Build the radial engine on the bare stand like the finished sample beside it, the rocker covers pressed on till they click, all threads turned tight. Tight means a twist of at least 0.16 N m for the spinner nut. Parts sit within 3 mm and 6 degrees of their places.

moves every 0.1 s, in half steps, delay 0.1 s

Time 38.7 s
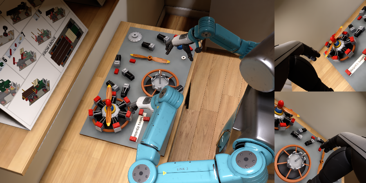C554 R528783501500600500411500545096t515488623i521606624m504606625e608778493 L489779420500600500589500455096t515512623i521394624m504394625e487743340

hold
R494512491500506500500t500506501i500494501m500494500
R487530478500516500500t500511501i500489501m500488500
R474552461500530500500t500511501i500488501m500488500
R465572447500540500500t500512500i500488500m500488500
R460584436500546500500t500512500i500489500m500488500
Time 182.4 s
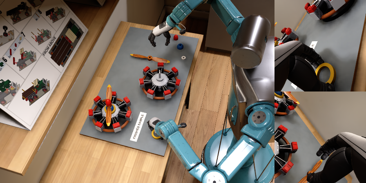C554 R507806543500600500400500504047t515516625i521577625m504578625e578773597 L498852439500600500555500417051t515489625i521424626m504422626e551815360

Lt501489499i500503499m501504499
L500496503t501484498i500506499m500505498
L501478508i499508499m500505499
L502456521t501486499i499509499m500506499
L502440551501500498500
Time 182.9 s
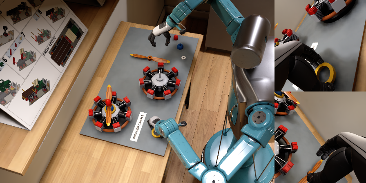C554 R507805543500600500400500504047t515516625i521577625m504578625e578773597 L498848441500600500555500417048t516487624i521424625m504423625e550813362

L507434579504500495500
L506432594505500494500t500486498
L506432596504500495500
L508432598504500495500
L510434599504500495500e453458582
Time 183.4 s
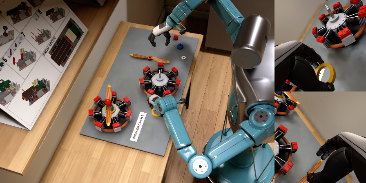C554 R507805543500600500400500504047t515516625i521577625m504578625e578773597 L500830465504600503555500417048t515487624i521424625m504424626e536808380

L508436600504500495500e459458586
L507438599504500495500e467460592
L507442602505500494500e475462596
L508448605506500495500e482460596
L508460608505500496500
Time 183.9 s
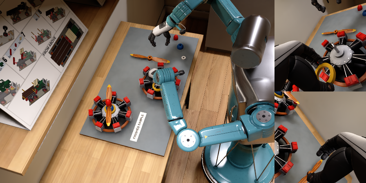C554 R507806543500600500400500504047t515516625i521577625m504578625e578773597 L502816489510599506555499417048t515487624i521424625m504424626e528799399

L508480605504500495500
L507526579
L503568550504500498500
L502580521
L501564506
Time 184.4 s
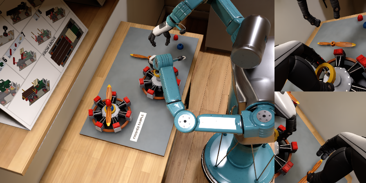C554 R507806543500600500400500504047t515516625i521577625m504578625e578773597 L504821509513599508555499416048t515487624i521424625m504423626e528797419

L500534500
L500512500
hold
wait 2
L500502500
L500506500498500499500
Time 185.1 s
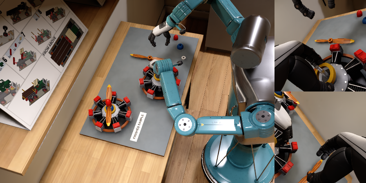C554 R507805543500600500400500504047t515516625i521577625m504578625e578773597 L504827510513599509555500416048t515487624i521424625m504424626e529802418

L501510498
L501510498
L502508501499500502500
L503506502498500503500
L505504504495502506500
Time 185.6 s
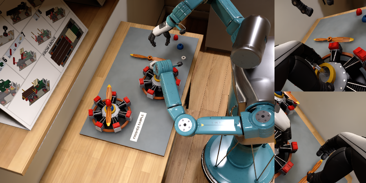C554 R507806543500600500400500504047t515516625i521577625m504578625e578773597 L504829509513599508555499417048t515487624i521424625m504424626e529803418

L505504504493500510500
L505504504491500513500
L505506504491500513500
L503508502492500511500
L502510501497500508500
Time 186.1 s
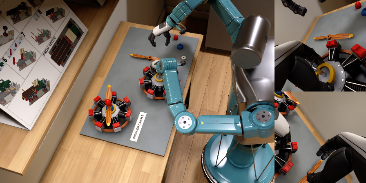C554 R507805543500600500400500504047t515516625i521577625m504578625e578773597 L505831510503600501555499416048t515487624i521424625m504423626e529802421

L500510500498500503500
L500506500499500502500
L500502500
hold
hold
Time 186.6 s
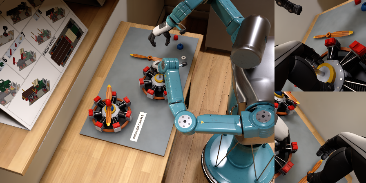C554 R507805543500600500400500504047t515516625i521577625m504578625e578773597 L505832510500600499555499416048t515487624i521424625m504424626e529802421

hold
R513514517500492500500t500498500i500502500m500501500 L500500500t500493499i500504499m500503499
R527530534500484500500 L500498500t500499500i500501500m500501500
R543548556500476500500i500502500 Lt500501500i500499500m500499500
R554560569500470500500m500501500 Lt500501500i500498500m500498500
R559566575500466500500 L500498500t500502500i500497500m500497500
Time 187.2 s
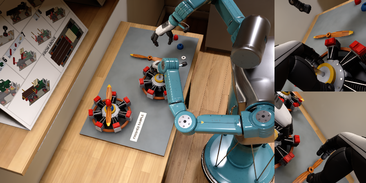C554 R512811549500600500400500493049t515514625i521579625m504579625e588779602 L505832510501600499555499416050t515489624i521423625m504423626e529802421

R560566576500464500500 L500496500t500502500i500497500m500497500
R562568578501464498500 L500488500t500505500i500493500m500493500
R561568579501464498500 L500478500t500503500
R559566578500464500500e583528489 L500460500t500501500i500495500e494464501
R556564573500466500500e567526487 L500444497e491440496
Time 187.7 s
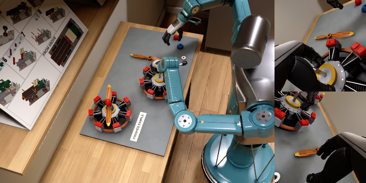C554 R530831572500600500409500460050t515514625i521579625m504579625e621791603 L505829510501600499555499416062t515493624i521416625m504415626e529798421

R543556556500474500500 L500426480e492438484
R528546536501484498500 L499420457e494452468
R513524517503492500500 L498436424500498500500e493472438
R504508505 L497462396e496492410
L496476380e503514398
